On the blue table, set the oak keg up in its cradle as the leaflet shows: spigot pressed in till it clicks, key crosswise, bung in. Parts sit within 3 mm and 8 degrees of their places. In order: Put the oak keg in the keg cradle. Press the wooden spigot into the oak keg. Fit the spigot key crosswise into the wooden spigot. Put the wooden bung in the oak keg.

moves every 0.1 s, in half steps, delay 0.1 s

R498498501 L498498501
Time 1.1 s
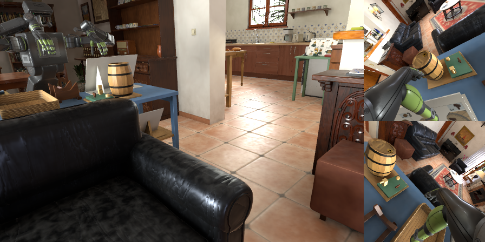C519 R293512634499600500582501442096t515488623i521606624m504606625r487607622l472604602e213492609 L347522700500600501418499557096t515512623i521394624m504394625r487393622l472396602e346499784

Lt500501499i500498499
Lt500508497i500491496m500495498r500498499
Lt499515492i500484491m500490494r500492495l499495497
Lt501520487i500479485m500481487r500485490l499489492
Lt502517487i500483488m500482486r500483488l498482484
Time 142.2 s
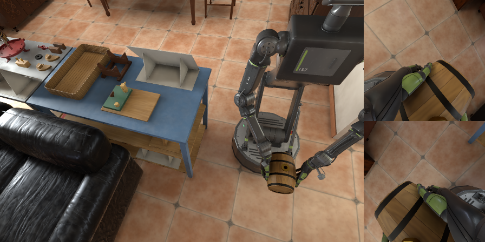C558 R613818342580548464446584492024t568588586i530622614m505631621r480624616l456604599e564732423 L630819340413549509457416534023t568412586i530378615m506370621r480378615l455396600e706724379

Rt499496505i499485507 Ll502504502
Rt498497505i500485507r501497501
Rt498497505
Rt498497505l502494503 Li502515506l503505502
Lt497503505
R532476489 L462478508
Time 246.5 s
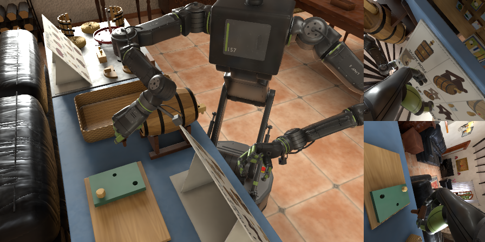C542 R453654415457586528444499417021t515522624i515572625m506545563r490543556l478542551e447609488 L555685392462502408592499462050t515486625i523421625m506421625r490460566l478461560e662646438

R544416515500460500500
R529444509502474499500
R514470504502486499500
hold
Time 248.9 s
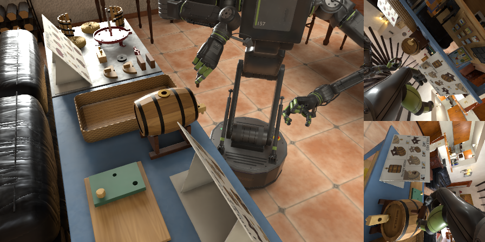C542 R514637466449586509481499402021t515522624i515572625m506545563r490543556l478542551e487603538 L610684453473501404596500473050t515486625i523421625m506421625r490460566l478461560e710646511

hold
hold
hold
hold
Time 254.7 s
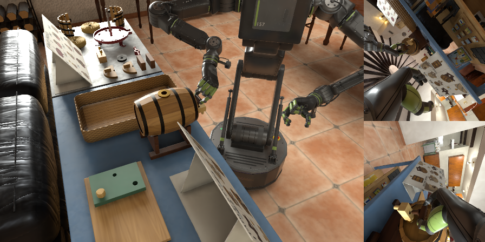C542 R514669475441573467537489408021t513523624i514572625m506545563r490543556l478542551e475613558 L609684452473502404596500473050t515486625i523421625m506421625r490460566l478461560e710646510

Re496536514
hold
hold
hold
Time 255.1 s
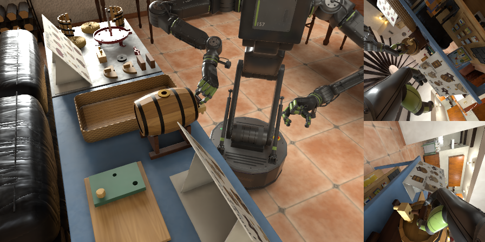C542 R514669475441574468537489408021t513522624i514572625m506545563r490543556l478542551e475618559 L609685452473502404596499473050t515486625i523421625m506421625r490460566l478461560e710646510

hold
R497486503
R497474503
R500478503
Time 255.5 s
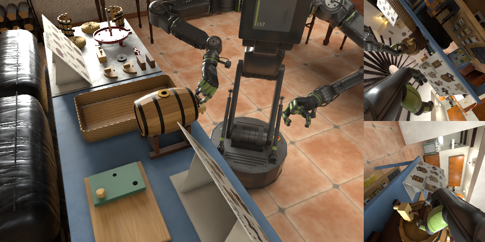C542 R514668475441574468537489408021t514522624i515572625m506545563r490543556l478542551e475616560 L609685452473502404596499473050t515486625i523421625m506421625r490460566l478461560e710646510

hold
hold
hold
R500498500502500496500
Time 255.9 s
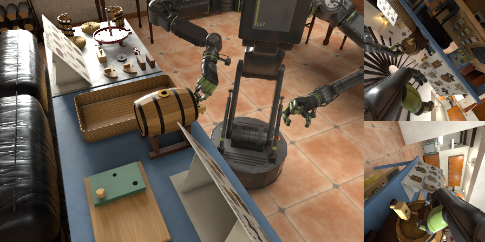C542 R514666475441574468537489408021t514522624i515572625m506545563r490543556l478542551e474616560 L609684452473502404596499473050t515486625i523421625m506421625r490460566l478461560e710646510

R499500498502498490500t502512497
R497502500503498485500
R496506501504496480500
R497504500506496482500
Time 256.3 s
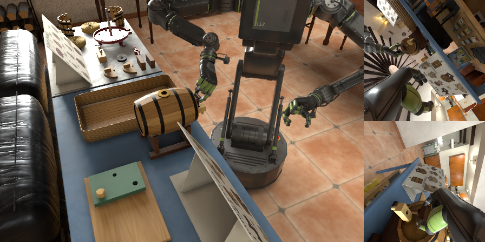C542 R514667475450581469537488408021t515522624i515572625m506545563r490543556l478542551e473616563 L609684452473502404596499473050t515486625i523421625m506421625r490460566l478461560e710646511

R497502500505498488500
hold
R501498502499500498500
hold
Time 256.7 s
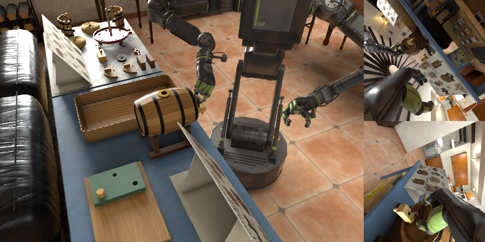C542 R514668474455584470538487408021t515522624i515572625m506545563r490543556l478542551e473615565 L609685452473502404596499473050t515486625i523421625m506421625r490460566l478461560e710646511

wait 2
R501500504
R501502504500498500500
R501502504
R501504502
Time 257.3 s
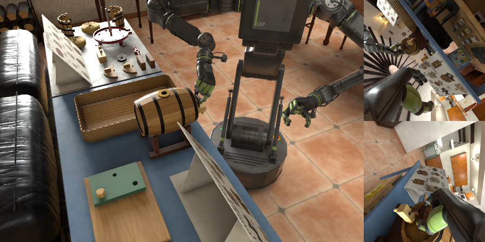C542 R514669475455584469538487409021t515522624i515572625m506545563r490543556l478542551e473615566 L609684452473502404596499473050t515486625i523421625m506421625r490460566l478461560e710646510

R501506502
R501506502
R500510503
R501498502
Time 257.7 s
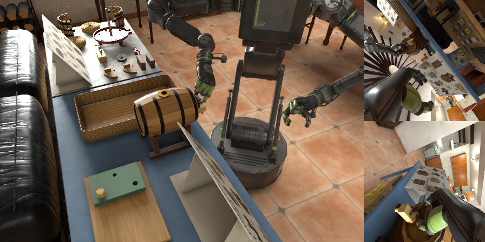C542 R514669475455584469538487409021t514523624i514572625m506545563r490543556l478542551e473616565 L609684452473502404596499473050t515486625i523421625m506421625r490460566l478461560e710646510

hold
hold
R500498503
hold
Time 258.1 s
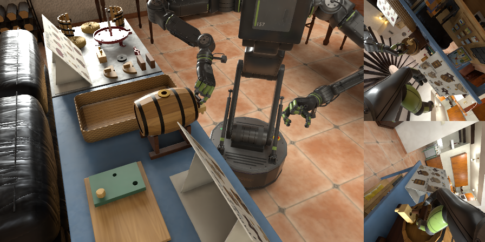C542 R514669475455584469538487409021t515523624i515572625m506545563r490543556l478542551e473616565 L609684452473502404596499473050t515486625i523421625m506421625r490460566l478461560e710646510

hold
R501484502
R501472502
R501478502
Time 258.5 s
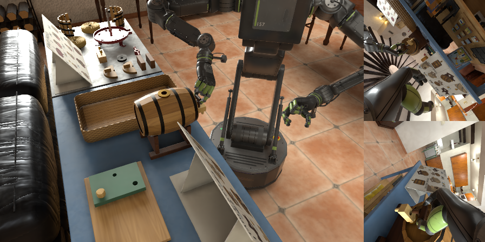C542 R514667475455584469538487409021t515523624i515572625m506545563r490543556l478542551e473615566 L609684452473502404596499473050t515486625i523421625m506421625r490460566l478461560e710646510

Rt500511498i502487497
R500498503
hold
hold
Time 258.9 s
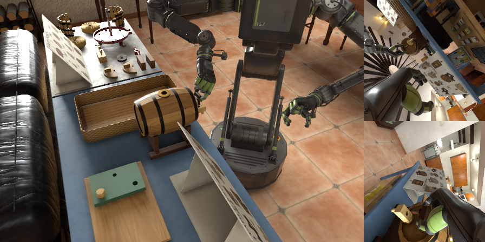C542 R514666475455584469538487409021t514522624i515572625m506545563r490543556l478542551e473614566 L609685452473502404596499473050t515486625i523421625m506421625r490460566l478461560e710646511

R501504502500496500500
R500510503501494502500
R501512504501492502500
R501510504501492502500
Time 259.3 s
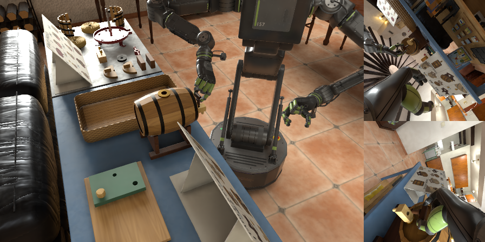C542 R514667475456584469541488410021t514522624i515572625m506545563r490543556l478542551e473615567 L609684452473502404596499473050t515486625i523421625m506421625r490460566l478461560e710646510

R501506502
hold
Rt502512498i501488498
hold
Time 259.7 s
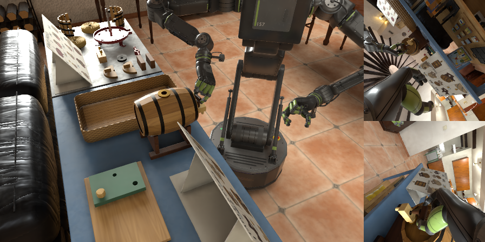C542 R514669475456584468544489411021t514522624i515572625m506545563r490543556l478542551e473615567 L609684452473502404596499473050t515486625i523421625m506421625r490460566l478461560e710646510

hold
hold
R501498502498500501500
R500500500
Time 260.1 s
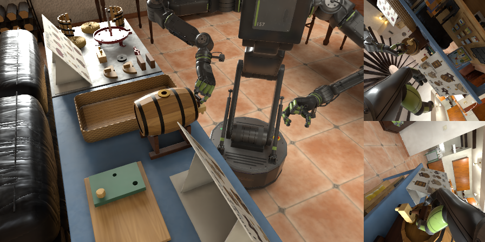C542 R514669475456584468544488411021t515522624i515572625m506545563r490543556l478542551e472615567 L609684452473502404596499473050t515486625i523421625m506421625r490460566l478461560e710646510

R500502500
R501504502
R501504502
R501506502
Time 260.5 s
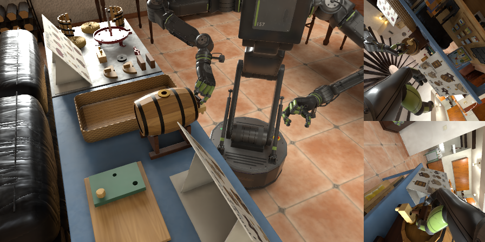C542 R514670475456584467544488411021t515522624i515571625m506545563r490543556l478542551e473616566 L609684452473502404596499473050t515486625i523421625m506421625r490460566l478461560e710646510

R500508503
R500510503
R501498502
R501492502t500514498i502487497
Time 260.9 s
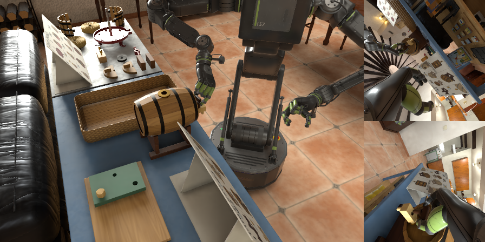C542 R514672475456584468544488411012t516528623i515565624m506545563r490543556l478542551e473616566 L609685452473502404596499473050t515486625i523421625m506421625r490460566l478461560e710646510

Rt500508499i501494499
Rt500506499
Rt500505499i500496500
Rt500505499i500496499
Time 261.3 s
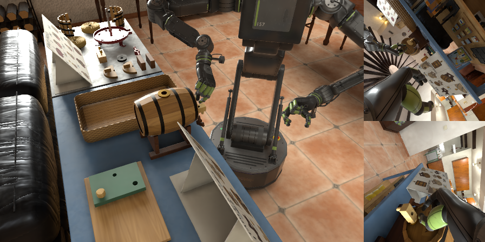C542 R514671475456584467544488411000t516538622i517557623m506545563r490543556l478542551e473616566 L609684452473502404596499473050t515486625i523421625m506421625r490460566l478461560e710646510

Ri500496499r500501500
Rt500504499i500496499
R501492502
R501478502t499496503i499505503m500499511r500497510l501497509
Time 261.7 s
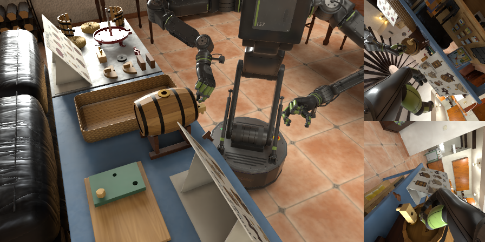C542 R514670475456584467544488411000t516542621i517554622m506545563r490543556l478542551e473616566 L609684452473502404596499473050t515486625i523421625m506421625r490460566l478461560e710646510

R500474503i499504503
Rt499498502i499502502m500500509
Rt500503501i500497501
Ri500495500
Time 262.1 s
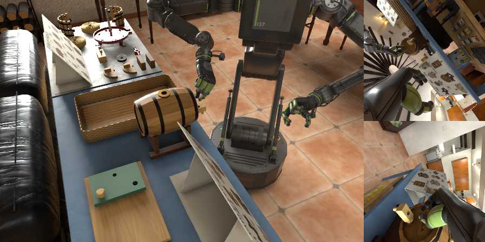C542 R514667475456584467544488411000t515538624i516558625m506544574r490540566l479539559e472615567 L609684452473502404596499473050t515486625i523421625m506421625r490460566l478461560e710646510

Rt501504500i501494500
Ri501496499
Rt501508497i502491497m500500499r500500499l500500499
Rt501514495i502486494m500500497r500500497l501500497
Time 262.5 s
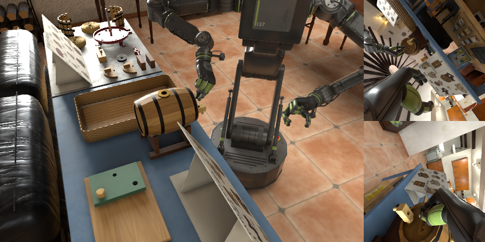C542 R514667475456584467544488411000t515541625i517552626m506544574r490540566l479539559e472615567 L609684452473502404596499473050t515486625i523421625m506421625r490460566l478461560e710646510

Rt500505499i500497499
Rt500502500i500501501m500500497r500500497
Rm500499500r500501500l500501500
Rt501506498i501498499m500500501r500500501l500501501
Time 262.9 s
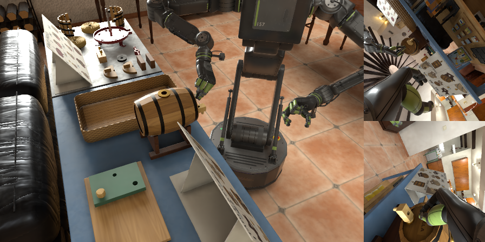C542 R514667475456584467544488411000t515540625i517552626m506544571r490540562l479539557e472615567 L609684452473502404596499473050t515486625i523421625m506421625r490460566l478461560e710646510

Rt501507497i501494498m500500501r500500501l500501500
Rm500500498r500500499l500500499
Rt500505498r500501498
Ri501495498m500500498r500501498l500500499
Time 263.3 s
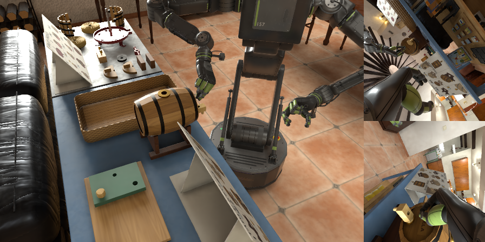C542 R514667475456584467544488411000t515541624i517552626m506544570r490540563l479540557e472615567 L609684452473502404596499473050t515486625i523421625m506421625r490460566l478461560e710646510

Rm500500499l500500499
Rm500500499r500500499
hold
R501498502501500502500
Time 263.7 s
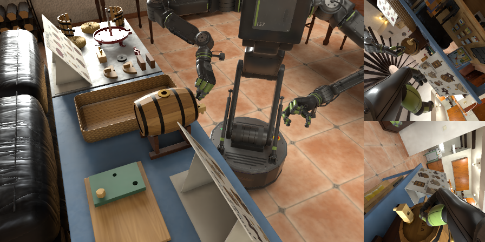C542 R514667475456584467544488411000t514541624i517552626m506543569r490541561l478540555e472615567 L609684452473502404596499473050t515486625i523421625m506421625r490460566l478461560e710646510

R501498502506500500500i500496499
R504498502510500499500
R505498503510498499500t501504499
R505498503510498499500t501504498
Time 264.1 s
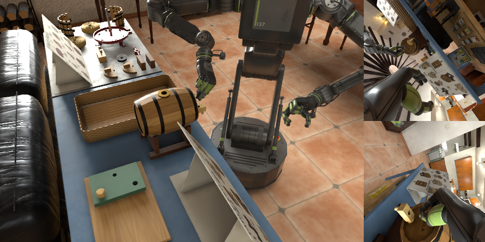C542 R515667475456585472544494411000t514541624i517553626m506543569r490541561l478540555e473614565 L609685452473502404596499473050t515486625i523421625m506421625r490460566l478461560e710646510

hold
hold
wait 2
R500500503
hold
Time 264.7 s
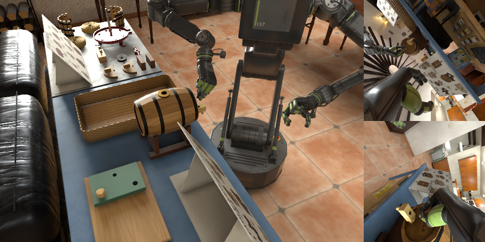C542 R515667475457586474545496411000t515541624i517552626m506543569r490541561l478540555e473613564 L609684452473502404596499473050t515486625i523421625m506421625r490460566l478461560e710646510

R501502504502502499500
R501504504t500504499
R500506503i501497499
R500506503
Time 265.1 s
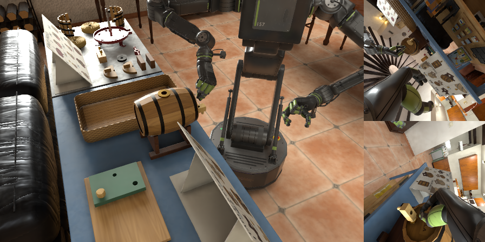C542 R515668476457587475544496410000t514541624i517552626m506543569r490541561l478540555e473614564 L609684452473502404596499473050t515486625i523421625m506421625r490460566l478461560e710646511

R500506503
R501508502
R501508502
R501508502
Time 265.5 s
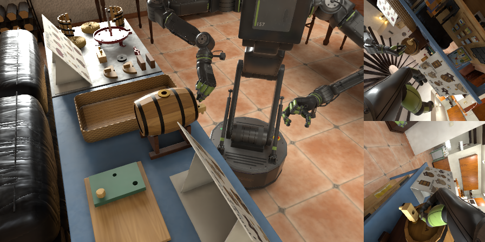C542 R515671476457587475544496410000t514541624i518552626m506543569r490541561l478540555e473614564 L609684452473502404596499473050t515486625i523421625m506421625r490460566l478461560e710646511

R501510502
R500510503
R500508503
R500508503
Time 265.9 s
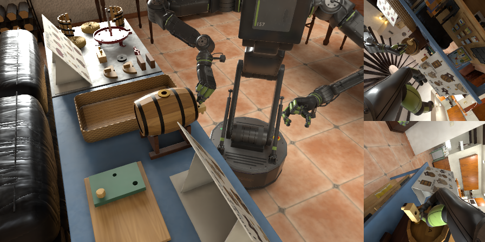C542 R515673476457587475544496410000t514541624i518552626m506543569r490541561l478540555e473616564 L609684452473502404596499473050t515486625i523421625m506421625r490460566l478461560e710646511

R501508502
R501508502
R501506502
hold
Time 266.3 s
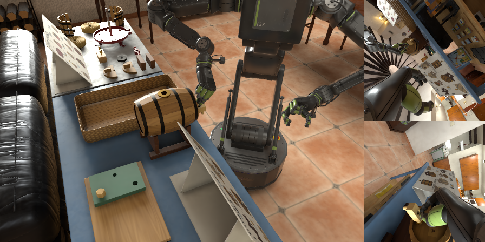C542 R515675476457587475544496410000t514541624i518552626m506543569r490541561l478540555e473616564 L609684452473502404596499473050t515486625i523421625m506421625r490460566l478461560e710646511

hold
R503496503
R504486505t500499499i500501500
R509474508t500486501i499514502m500500503r500500502l501500502
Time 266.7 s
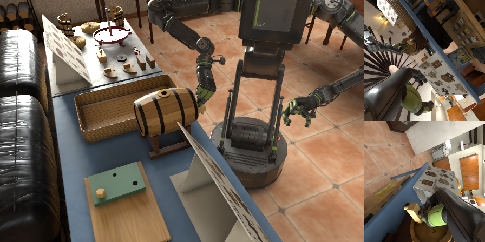C542 R515674476457587475544496410000t514541624i518553626m506543569r490541561l478540555e473616564 L609685452473502404596499473050t515486625i523421625m506421625r490460566l478461560e710646511

R515458511t500473500i498528501m500500505r500498503l500500503
R520444514t500473500i498527499m500500505r500498503
R525438513m500500502r500500502l500500502
R526440509498502501500i499506499m500500501r500500502
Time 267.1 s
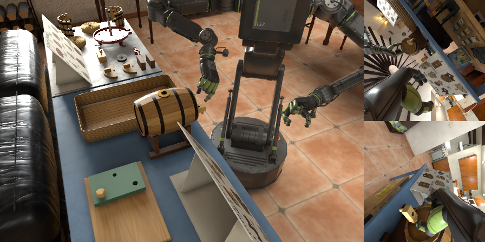C542 R519664479457587475544496410033t514514624i516581626m506543574r490539564l478539558e473612564 L609684452473502404596499473050t515486625i523421625m506421625r490460566l478461560e710646511

R533450490497510497500t501498500i500501500
R541464462496518493500i500499500r500500501l500500501e527482430
R552482432497530490500t501501501
R558496414495540488500
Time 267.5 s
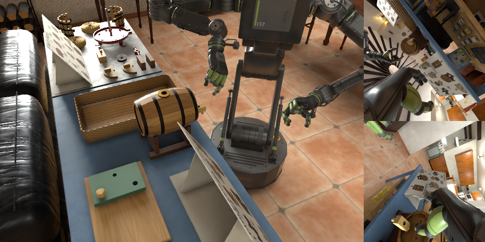C542 R528656471458588479531492405036t515512624i515581626m506543574r490540566l478539560e479609549 L609684452473502404596499473050t515486625i523421625m506421625r490460566l478461560e710646510

R551516430493544485500
R538536462490548485500t500501500i500499500
R520558501490550485500
R505574530491550484500
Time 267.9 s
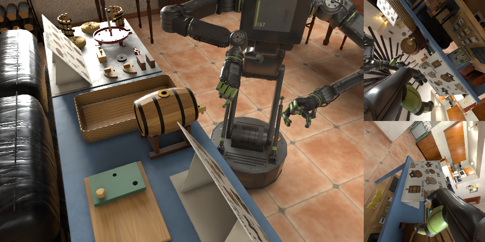C542 R537664462462592489494485401034t515513624i515581626m506543574r490540566l478539560e491616532 L609685451473502404596500473050t515486625i523421625m506421625r490460566l478461560e710646511

R498582541491550484500
R500582543491550484500e519548489
R500584543493550482500e521526485
R500582543493550482500e524510479
